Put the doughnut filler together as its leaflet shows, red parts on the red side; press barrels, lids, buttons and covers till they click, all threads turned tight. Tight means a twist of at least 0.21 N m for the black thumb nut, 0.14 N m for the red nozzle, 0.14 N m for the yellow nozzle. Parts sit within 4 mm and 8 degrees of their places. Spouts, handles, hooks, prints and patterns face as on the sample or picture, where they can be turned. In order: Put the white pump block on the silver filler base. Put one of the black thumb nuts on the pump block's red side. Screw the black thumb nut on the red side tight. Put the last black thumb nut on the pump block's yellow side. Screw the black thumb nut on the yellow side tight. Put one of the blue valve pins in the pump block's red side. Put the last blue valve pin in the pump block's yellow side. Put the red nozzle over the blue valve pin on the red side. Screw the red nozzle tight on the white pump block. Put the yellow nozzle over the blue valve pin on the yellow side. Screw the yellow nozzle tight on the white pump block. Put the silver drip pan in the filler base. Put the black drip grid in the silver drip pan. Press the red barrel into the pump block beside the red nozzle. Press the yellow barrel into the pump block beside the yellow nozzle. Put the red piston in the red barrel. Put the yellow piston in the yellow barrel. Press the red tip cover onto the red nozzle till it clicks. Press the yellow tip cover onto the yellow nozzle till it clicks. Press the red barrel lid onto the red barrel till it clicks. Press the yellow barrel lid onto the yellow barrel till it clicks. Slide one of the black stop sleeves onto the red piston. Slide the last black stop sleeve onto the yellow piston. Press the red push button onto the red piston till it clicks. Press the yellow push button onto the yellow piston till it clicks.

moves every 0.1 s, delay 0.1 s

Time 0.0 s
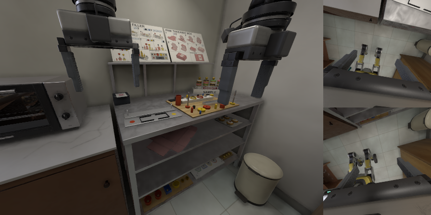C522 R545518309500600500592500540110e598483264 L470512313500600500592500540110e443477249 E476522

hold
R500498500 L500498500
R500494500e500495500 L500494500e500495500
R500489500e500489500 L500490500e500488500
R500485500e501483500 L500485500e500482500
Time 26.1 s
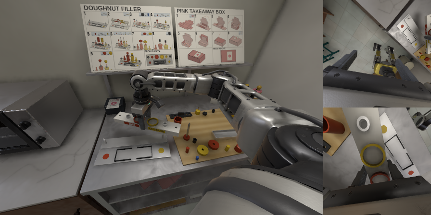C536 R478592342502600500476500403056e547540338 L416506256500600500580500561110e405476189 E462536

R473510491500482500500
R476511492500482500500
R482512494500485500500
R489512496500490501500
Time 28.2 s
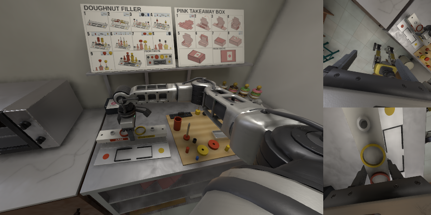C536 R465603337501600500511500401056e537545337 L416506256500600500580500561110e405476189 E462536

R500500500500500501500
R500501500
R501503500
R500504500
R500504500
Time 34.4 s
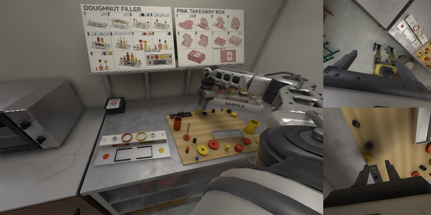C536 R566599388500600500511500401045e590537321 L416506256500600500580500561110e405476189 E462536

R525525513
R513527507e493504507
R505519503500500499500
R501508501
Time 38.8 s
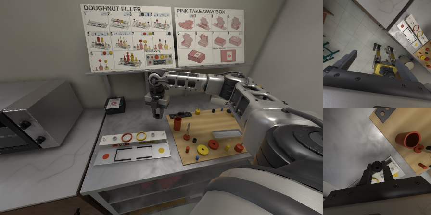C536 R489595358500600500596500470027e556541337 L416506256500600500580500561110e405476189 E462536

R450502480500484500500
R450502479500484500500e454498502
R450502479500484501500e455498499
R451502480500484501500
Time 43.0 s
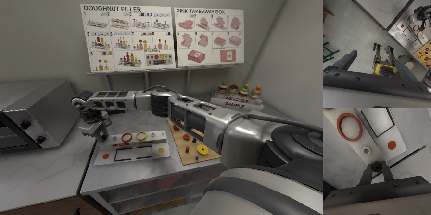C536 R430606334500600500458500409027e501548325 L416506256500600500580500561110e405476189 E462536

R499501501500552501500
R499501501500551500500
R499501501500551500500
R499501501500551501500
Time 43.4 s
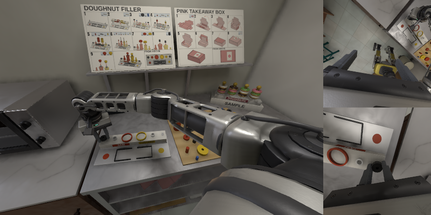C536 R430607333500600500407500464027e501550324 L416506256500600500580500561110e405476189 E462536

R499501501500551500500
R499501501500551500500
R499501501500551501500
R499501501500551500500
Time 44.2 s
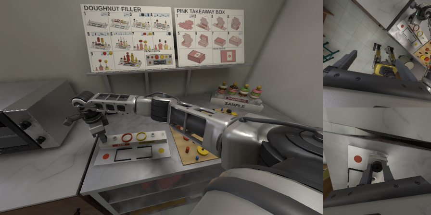C536 R430607334500600500455500589027e501553323 L416506256500600500580500561110e405476189 E462536

R500501501500514500507
R500501500500505500500
hold
hold
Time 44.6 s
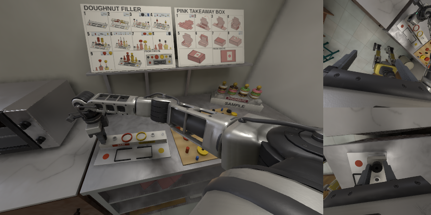C536 R430607334500600500467500595034e501554323 L416506256500600500580500561110e405476189 E462536

hold
R500500500500480500500
R500500500500460500500
R500499501500451500500
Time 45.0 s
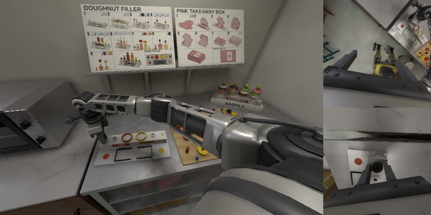C536 R430607334500600500441500581034e501553323 L416506256500600500580500561110e405476189 E462536

R500500500500447500500
R500500500500446500500
R500500500500446500500
R500499500500445501500
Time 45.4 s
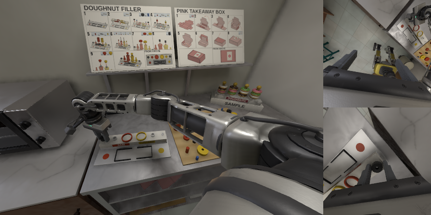C536 R430607334500600500401500514034e501551324 L416506256500600500580500561110e405476189 E462536

R500500500500445500500
R500500500500446500500
R500500500500446500500
R500500500500445500500
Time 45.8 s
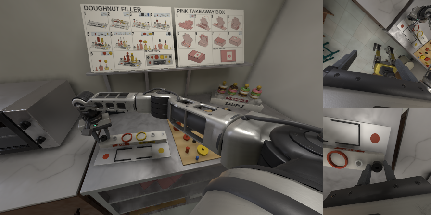C536 R430607334500600500423500437034e502549325 L416506256500600500580500561110e405476189 E462536

R500500500500445500500
R500499500500445500500
R500499501500446500500
R500500500500446500500
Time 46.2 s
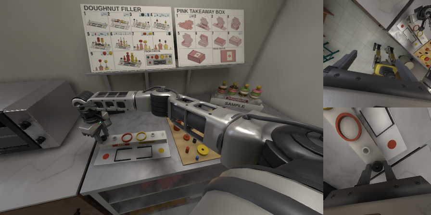C536 R430607334500600500494500400034e501547325 L416506256500600500580500561110e405476189 E462536

R499500500500445500500
R500500500500445500500
R500500500500446500500
R500500500500446500500
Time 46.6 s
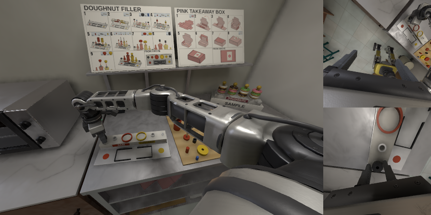C536 R430607334500600500569500428034e501546325 L416506256500600500580500561110e405476189 E462536

R500500500500445500500
R500500500500445500500
R500500500500446500500
R500500500500446500500
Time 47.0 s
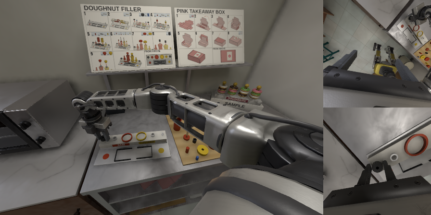C536 R430607334500600500600500502034e501545325 L416506256500600500580500561110e405476189 E462536

R500500500500445500500
R500500500500445500500
R500499500500448500500
R500499500500458500500
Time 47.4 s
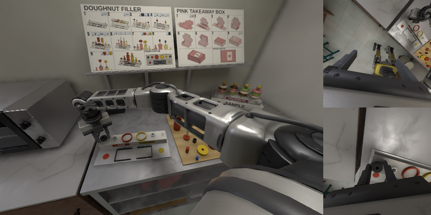C536 R430607334499600500567500574034e501544326 L416506256500600500580500561110e405476189 E462536

R500500500500471500500
R500501500500485500500
hold
hold
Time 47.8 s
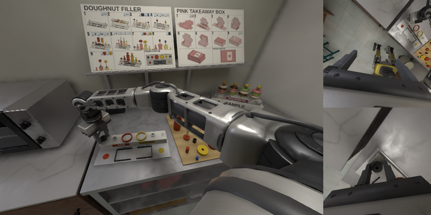C536 R430607334499600500545500590034e501544326 L416506256500600500580500561110e405476189 E462536

R500500500500500499466
hold
hold
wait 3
R500500501500519500500
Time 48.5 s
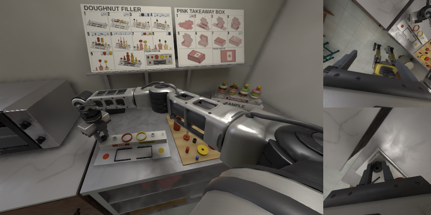C536 R430607334500600500545500590027e501544326 L416506256500600500580500561110e405476189 E462536

R500500501500540500500e501506499
R500500500500550500500
R500500500500553500500
R500500500500554500500
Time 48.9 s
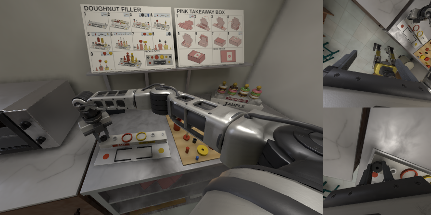C536 R430607334500600500587500550027e501546325 L416506256500600500580500561110e405476189 E462536

R500500500500554500500
R500500500500554500500
R500500500500555500500
R499500500500555500500
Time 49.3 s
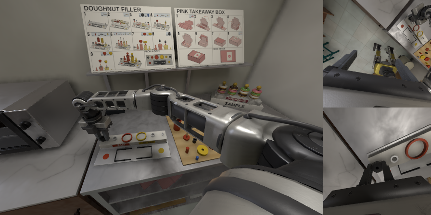C536 R430607334500600500596500471027e501547325 L416506256500600500580500561110e405476189 E462536

R499500500500555500500
R499500500500554500500
R499500500500554500500
R499500500500555500500
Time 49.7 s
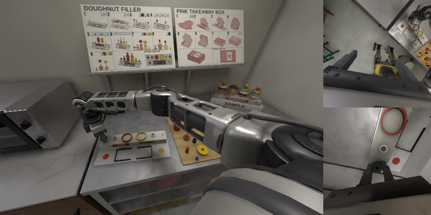C536 R430607334500600500544500410027e501548325 L416506256500600500580500561110e405476189 E462536

R499500501500555500500
R499500501500555500500
R498500501500555500500
R498500501500554500500
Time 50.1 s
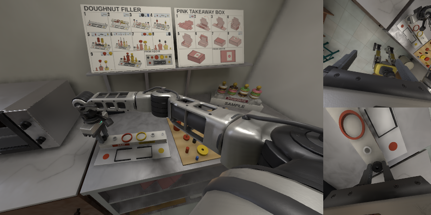C536 R430607334500600500463500407027e501549325 L416506256500600500580500561110e405476189 E462536

R499500501500554501500
R499500501500555501500
R499500502500555500500
R499500502500555501500
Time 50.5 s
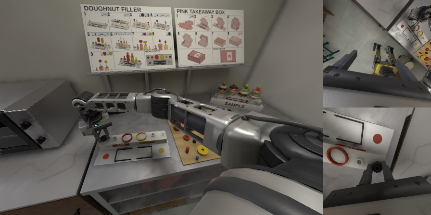C536 R430607333500600500407500464027e501550324 L416506256500600500580500561110e405476189 E462536

R499500502500555501500
R499500502500555500500
R499500502501555500500e500507497
R500500502501555500500
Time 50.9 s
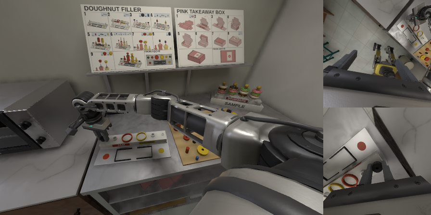C536 R430607333500600500410500544027e501552324 L416506256500600500580500561110e405476189 E462536

R500500502500552500500
R500500502500542500500
R500500502501530500510
R500500501501516500507
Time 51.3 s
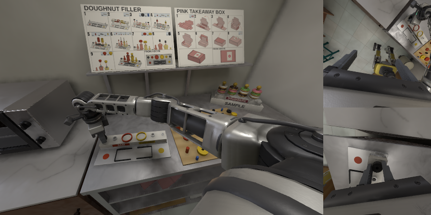C536 R430607334500600500459500591027e501554323 L416506256500600500580500561110e405476189 E462536

hold
hold
hold
hold
R500500500500480500500
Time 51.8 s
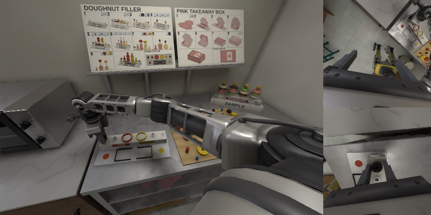C536 R430607334500600501467499594034e501554323 L416506256500600500580500561110e405476189 E462536

R500500500500460500500
R500500500500451500500
R500500501500448500500
R500500500500446500500
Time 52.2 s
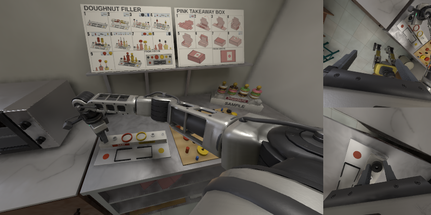C536 R430607334500600500415500552034e501552324 L416506256500600500580500561110e405476189 E462536

R500500500500445500500
R500500500500445500500
R500499500500446500500
R500500500500446500500
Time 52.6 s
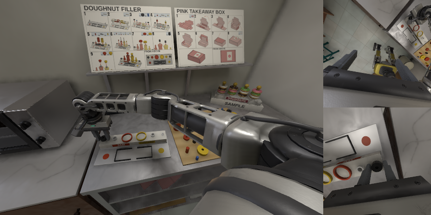C536 R430607334500600500404500473034e502550324 L416506256500600500580500561110e405476189 E462536

R500500500500445500500
R500500500500445500500
R500500500500446500500
R500500500500446500500
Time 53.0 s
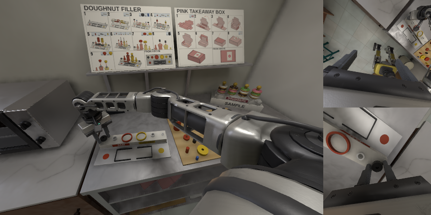C536 R430607334500600500455500411034e501549325 L416506256500600500580500561110e405476189 E462536

R500500500500445500500
R500500500500445500500
R500500500500446500500
R500500500500446500500
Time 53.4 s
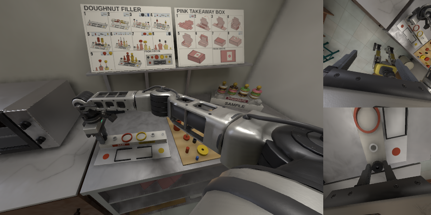C536 R430607334500600500535500406034e501547325 L416506256500600500580500561110e405476189 E462536

R500500500500445500500
R500500500500445500500
R500500500500446500500
R500500500500446500500
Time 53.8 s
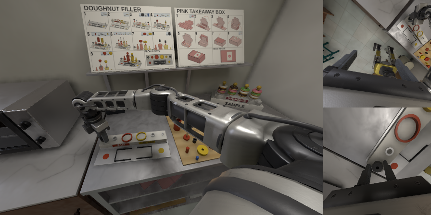C536 R430607334500600500592500462034e501546325 L416506256500600500580500561110e405476189 E462536

R500500500500445500500
R500500500500445500500
R500500500500446500500
R500500500500446500500
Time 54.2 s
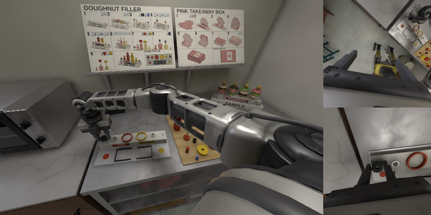C536 R430607334500600500591500542034e501545325 L416506256500600500580500561110e405476189 E462536

R500499500500447500500
R500499500500458500500
R500500500500471500500
R500501500500485500500
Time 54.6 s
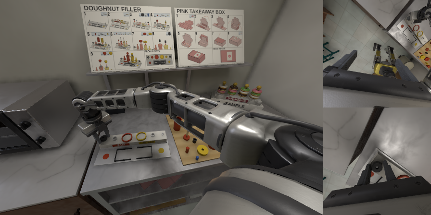C536 R430607334500600500549500587034e501544326 L416506256500600500580500561110e405476189 E462536

hold
hold
R500500500500500500466
hold
hold
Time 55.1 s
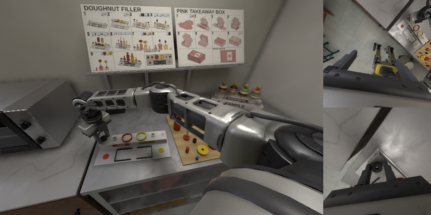C536 R430607334500600500545500589027e501544326 L416506256500600500580500561110e405476189 E462536

hold
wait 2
R500500501500520500500
R500500501500540500500
R500500500500549500500
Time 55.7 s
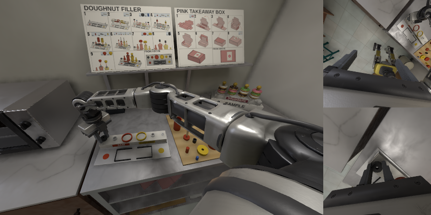C536 R430607334500600500562500579027e501544326 L416506256500600500580500561110e405476189 E462536

R500500500500552500500e500505499
R500500500500554500500
R500500500500555500500
R500500500500555500500
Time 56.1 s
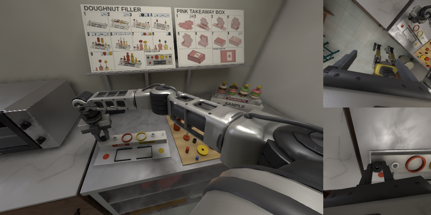C536 R430607334500600500599500511027e501546325 L416506256500600500580500561110e405476189 E462536

R500500500500554500500
R499500500500554500500
R499500500500555500500
R499500500500555500500
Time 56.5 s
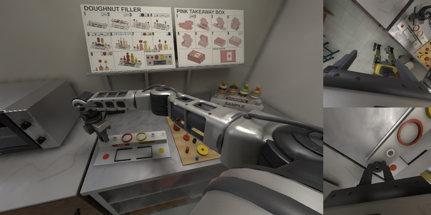C536 R430607334500600500576500435027e501547325 L416506256500600500580500561110e405476189 E462536

R499500500500554501500
R499500500500554501500
R499500501500555500500
R499500501500555501500
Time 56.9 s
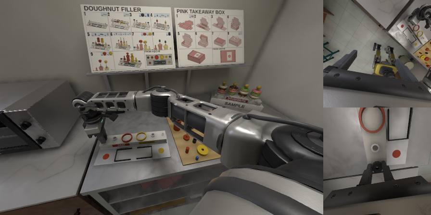C536 R430607334500600500504500400027e501548325 L416506256500600500580500561110e405476189 E462536

R499500501500555501500
R499500501500555500500
R499500501500554500500
R499500501500554501500
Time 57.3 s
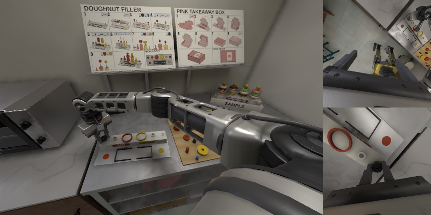C536 R430607334500600500429500429027e501549325 L416506256500600500580500561110e405476189 E462536

R499500502500555500500e500507498
R499500502500555500500
R499500502501555501500
R499500502501555500500
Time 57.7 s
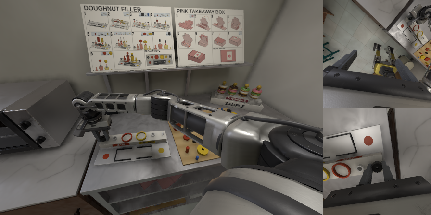C536 R430607333500600500400500504027e501551324 L416506256500600500580500561110e405476189 E462536

R500500502500555500500
R500500502500554500500
R500500502500552500500
R500500502500542500500
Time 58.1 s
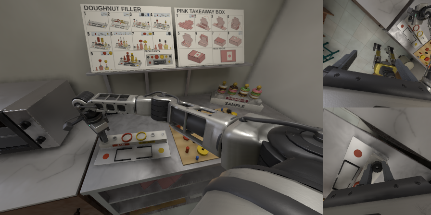C536 R430607334500600500434500575027e501553323 L416506256500600500580500561110e405476189 E462536

R500500501500530500510
R500500501500516500507
hold
hold
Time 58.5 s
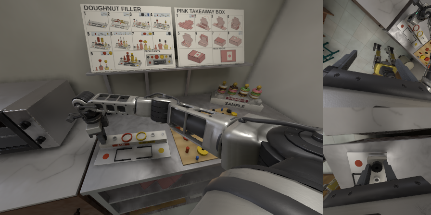C536 R430607334500600500467500594034e501554323 L416506256500600500580500561110e405476189 E462536

hold
hold
R500500500500481500500
R500500500500461500500
R500500501501451500500
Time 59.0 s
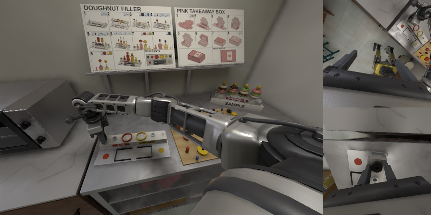C536 R430607334500600500441500581034e501553323 L416506256500600500580500561110e405476189 E462536

R500500500500447500500
R500500500500445500500
R500500500500445500500
R500500500500446500500
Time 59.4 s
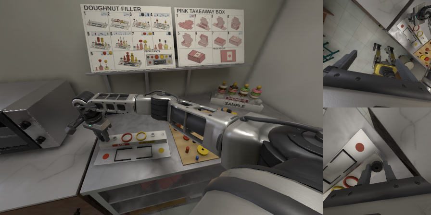C536 R430607334500600500401500513034e501551324 L416506256500600500580500561110e405476189 E462536

R500500500500446500500
R500500500500446500500
R500500500500445500500
R500500500500445500500
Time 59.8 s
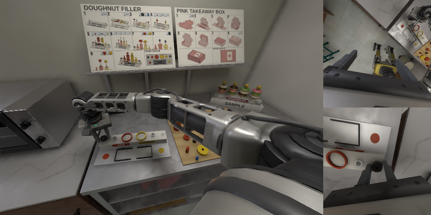C536 R430607334500600500423500436034e501549324 L416506256500600500580500561110e405476189 E462536

R500500500500446500500
R500500500500446500500
R500500500500445500500
R500500500500445500500
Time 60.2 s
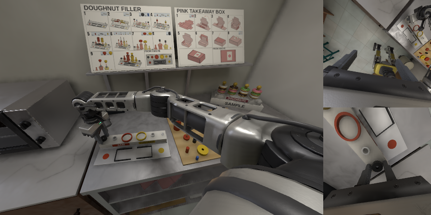C536 R430607334500600500494500400034e501548325 L416506256500600500580500561110e405476189 E462536

R500499500500446500500
R500500500500446500500
R500500500500446500500
R500500500500445500500
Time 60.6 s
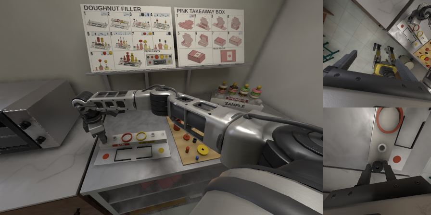C536 R430607334500600500569500428034e501546325 L416506256500600500580500561110e405476189 E462536

R500500500500445500500
R500500500500446500500
R500500500500446500500
R500500500500445500500
